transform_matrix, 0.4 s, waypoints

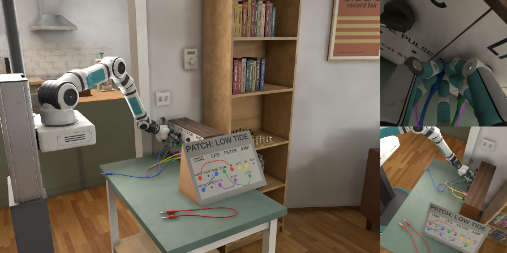R 742 342 131, 82 0 -57, -17 -95 -25, 17, tips 0 -16 147, 14 -5 146, 9 13 147, -11 15 147, -17 -6 147. Base. Camera -113 -1311 735, 48 83 -27, 86 -50 -1
matrix: 0.546 -0.175 0.819 0.742 -0.305 -0.952 0.000 0.342 0.780 -0.250 -0.574 0.131; gripper: 0.017; thumb: 0.000 -0.016 0.147; index: 0.014 -0.005 0.146; middle: 0.009 0.013 0.147; ring: -0.011 0.015 0.147; little: -0.017 -0.006 0.147
base: 0.000 0.000 0.000

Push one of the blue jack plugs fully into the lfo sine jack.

matrix: 0.534 -0.174 0.827 0.739 -0.309 -0.951 -0.001 0.342 0.787 -0.255 -0.562 0.129; gripper: 0.018; index: 0.018 -0.006 0.147; middle: 0.010 0.013 0.147; ring: -0.010 -0.018 0.128; little: 0.003 0.021 0.127
